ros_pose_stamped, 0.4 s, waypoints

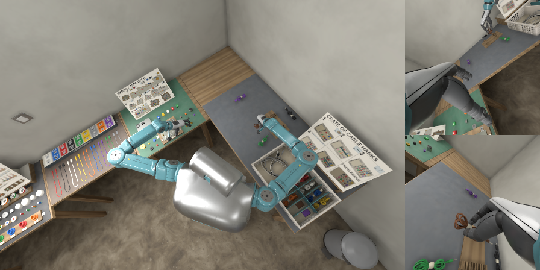R 572 -141 173, 0 0 -100, 85 53 0, 3, tips 16 34 125, 16 59 126, 7 44 66. L 350 348 306, 0 0 -100, -83 56 0, 96, tips 15 12 123, 21 -106 124, 4 -106 125. Base. Camera -43 -135 1450, 31 27 -91, 31 -94 -17
right_pose: {position: {x: 0.5720, y: -0.1406, z: 0.1726}, orientation: {x: -0.482, y: -0.876, z: 0.001, w: 0.001}}
right_gripper: {position: 0.0026}
right_thumb: {thumb_x: 0.0156, thumb_y: 0.0337, thumb_z: 0.1245}
right_index: {index_x: 0.0163, index_y: 0.0585, index_z: 0.1259}
right_middle: {middle_x: 0.0065, middle_y: 0.0439, middle_z: 0.0656}
left_pose: {position: {x: 0.3496, y: 0.3477, z: 0.3064}, orientation: {x: -0.469, y: 0.883, z: -0.002, w: 0.000}}
left_gripper: {position: 0.0960}
left_thumb: {thumb_x: 0.0152, thumb_y: 0.0120, thumb_z: 0.1231}
left_index: {index_x: 0.0212, index_y: -0.1057, index_z: 0.1242}
left_middle: {middle_x: 0.0041, middle_y: -0.1062, middle_z: 0.1253}
base: {forward: 0.0000, left: 0.0000, turn_left: 0.000}

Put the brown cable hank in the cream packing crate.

right_pose: {position: {x: 0.5709, y: -0.1428, z: 0.1730}, orientation: {x: -0.482, y: -0.876, z: -0.001, w: 0.001}}
right_gripper: {position: 0.0000}
right_thumb: {thumb_x: 0.0164, thumb_y: 0.0390, thumb_z: 0.1229}
right_index: {index_x: 0.0170, index_y: 0.0527, index_z: 0.1240}
right_middle: {middle_x: 0.0065, middle_y: 0.0439, middle_z: 0.0658}
left_pose: {position: {x: 0.3483, y: 0.3454, z: 0.3077}, orientation: {x: -0.469, y: 0.883, z: -0.001, w: 0.001}}
base: {forward: -0.0247, left: -0.0288, turn_left: -0.152}
